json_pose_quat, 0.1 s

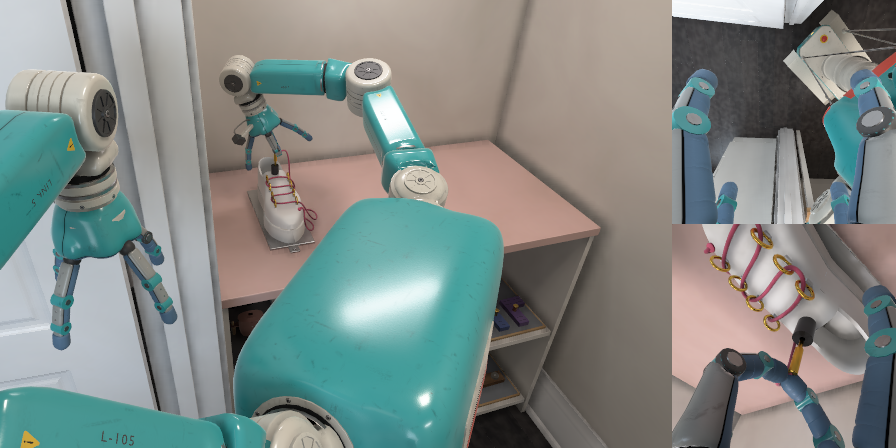R 458 -519 163, -33 -25 -91, 61 -79 0, 0, tips 0 -5 113, 80 0 119, 0 6 113, -81 0 120. L 282 191 353, -1 0 -100, 0 -100 0, 126, tips 0 73 123, 73 0 123, 0 -73 123, -73 0 123. Base. Camera -97 507 761, 30 -77 -57, -92 -39 5
{"right": {"position": [0.458, -0.519, 0.163], "rotation": [0.068, 0.926, 0.313, -0.200], "gripper": 0.000, "thumb": [0.000, -0.005, 0.113], "index": [0.080, 0.000, 0.119], "middle": [0.000, 0.006, 0.113], "ring": [-0.081, 0.000, 0.120]}, "left": {"position": [0.282, 0.191, 0.353], "rotation": [0.002, 1.000, 0.000, -0.004], "gripper": 0.126, "thumb": [0.000, 0.073, 0.123], "index": [0.073, 0.000, 0.123], "middle": [0.000, -0.073, 0.123], "ring": [-0.073, 0.000, 0.123]}, "base": [0.000, 0.000, 0.000]}

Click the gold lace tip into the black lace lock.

{"right": {"position": [0.458, -0.520, 0.162], "thumb": [0.000, 0.002, 0.108], "index": [0.078, 0.000, 0.120], "middle": [0.000, -0.004, 0.106], "ring": [-0.079, 0.000, 0.121]}}
